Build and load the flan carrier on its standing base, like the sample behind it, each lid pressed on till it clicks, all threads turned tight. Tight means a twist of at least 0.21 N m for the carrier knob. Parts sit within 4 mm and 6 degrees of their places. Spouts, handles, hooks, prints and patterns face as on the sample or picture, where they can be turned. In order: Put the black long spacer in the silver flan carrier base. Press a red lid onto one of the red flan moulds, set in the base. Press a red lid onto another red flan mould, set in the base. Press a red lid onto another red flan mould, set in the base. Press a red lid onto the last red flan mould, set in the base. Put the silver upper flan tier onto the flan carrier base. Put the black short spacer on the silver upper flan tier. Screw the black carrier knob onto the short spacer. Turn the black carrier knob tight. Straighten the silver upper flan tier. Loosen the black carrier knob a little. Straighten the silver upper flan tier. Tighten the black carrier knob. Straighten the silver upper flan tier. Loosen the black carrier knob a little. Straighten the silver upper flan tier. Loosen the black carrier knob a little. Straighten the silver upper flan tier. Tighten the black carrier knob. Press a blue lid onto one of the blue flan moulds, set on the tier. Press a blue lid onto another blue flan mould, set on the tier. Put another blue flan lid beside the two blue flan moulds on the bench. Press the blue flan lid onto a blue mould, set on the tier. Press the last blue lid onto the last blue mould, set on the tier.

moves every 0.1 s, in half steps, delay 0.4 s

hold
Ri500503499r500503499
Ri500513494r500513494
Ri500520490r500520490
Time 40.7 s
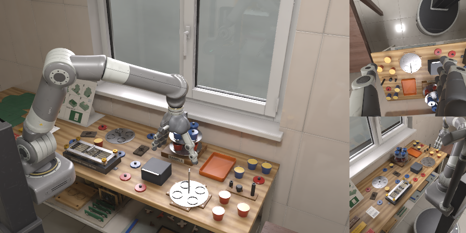C528 R500689525500600500423500564152t500408676i530590678m500590678r470590678e407593504

Ri500527483r500527483
Ri500521485r500521485
Ri500514489r500514489
Ri500507494r500507494
hold
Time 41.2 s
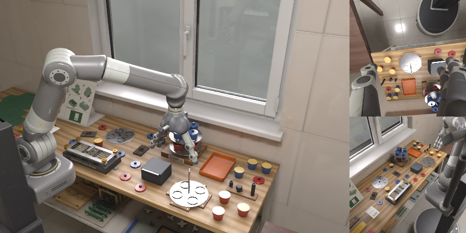C528 R500689525500600500423500564152t500408676i530606671m500590678r470606671e407593504

hold
B500500494
B500500481
B500500470
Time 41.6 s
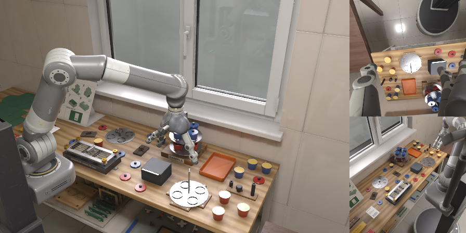C528 R500689525500600500423500564152t500407676i530624658m500590678r470624658e407593504

R500500497 B500500470
B500500482
B505500495
B514500501
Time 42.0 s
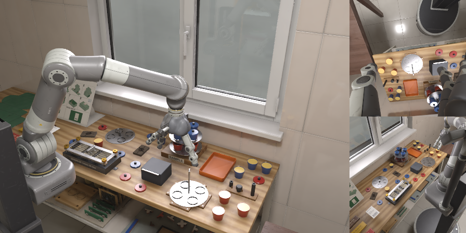C528 R500689520500600500425500567152t500407676i530624657m500590678r470625657e407593503

B525500501
B536500500
B546500499
B554500498
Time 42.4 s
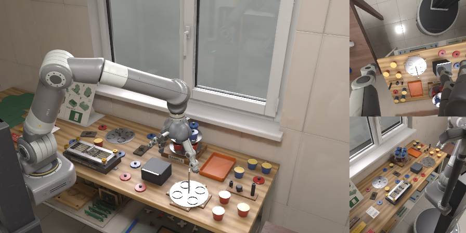C528 R501688513500600500429500570152t500407676i530624657m500590678r470624657e407593500

B560500498
B564500498
B565500498
B564500498
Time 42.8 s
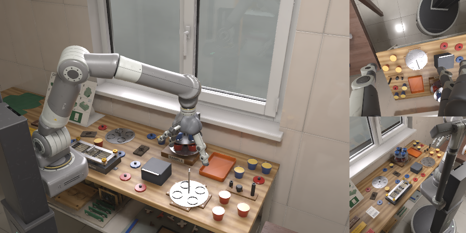C528 R514689526500600500429500570152t500407676i530624657m500590678r470624657e417593511

B561500498
B556500498
B549500499
B541500499
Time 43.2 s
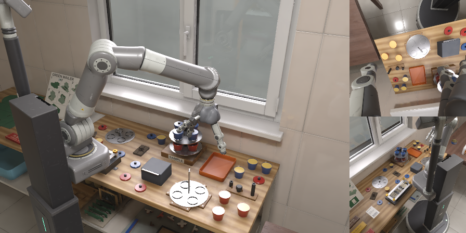C528 R534689545500600500429500570152t500407676i530624657m500590678r470624657e437593530

B532500499
B520500499
B509500500
hold
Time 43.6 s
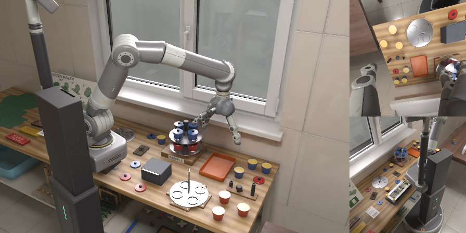C528 R550689561500600500429500571152t500407676i530624657m500590678r470624657e454593547

hold
hold
hold
R506508498500506500500t500507500m500493500
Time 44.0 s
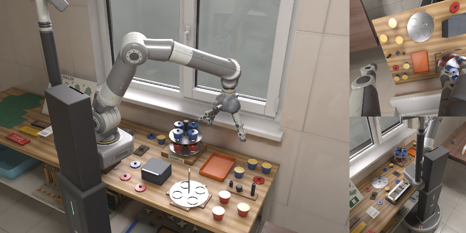C528 R556689566500600500429500571152t500407676i530624657m500590678r470624657e461593554

R511520495500512500500t500512500m500488500
R523536491500520500500t500511500m500489500
R534548489500528500500t500509499m500490499
R538558488500532500500t500507499m500489499
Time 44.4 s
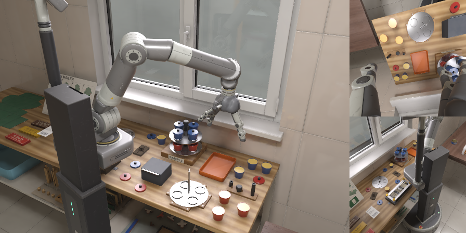C528 R555689566500600500430500571152t500408676i530625657m500590678r470625657e461593554

R540560487500534500500t500507500m500489500
R537560486499534498500t500507500m500488500
R539560485499534498500t500507500m500488500
R540562487500536497500t500508500m500488500
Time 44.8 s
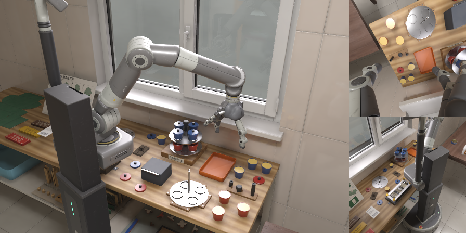C528 R561698564499600500443500582129t500421676i530625657m500574678r470625657e467597552

R540562487500536497500t500508499m500488500
R540560487499534498500t500508500m500488499
R540560487500534500500t500509500m500488494
R540560487500534500500t500510500m500488488
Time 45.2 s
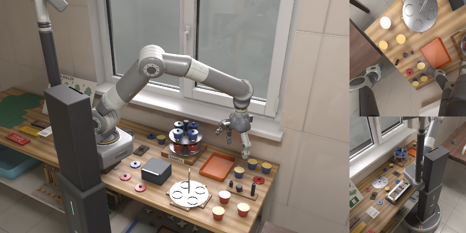C528 R570711561499600500467500595107t500429676i530625657m500559678r470625657e478604551

R540560487499534498500t500510500m500487484
R540560487500536497500t500510499m500489488
R538560488500534497500t500509498m500490494
R537556486499532498500t500511491m500493498e532550497
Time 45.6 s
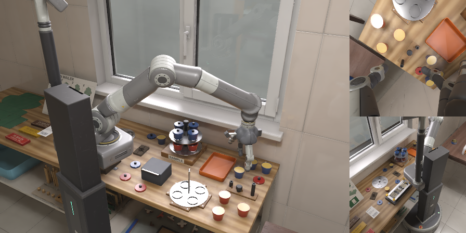C528 R579725558499600500494500600082t500438676i530625657m500543674r470625657e488614551

R532548490499528498500t500512487
R521534492500520497500t500512485
R513518494500512497500t500511489m500499500
R505506497t500509494
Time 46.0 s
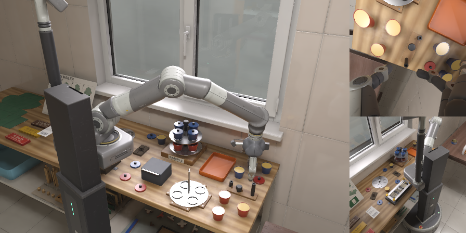C528 R587738555499600500521500598056t500450675i530625657m500529660r470625657e497626551

Rt500507498
Rt500496504m500496499
Rt500505499i500495504m500485493r500495504
Rt500503500i500501500m500501500r500501500
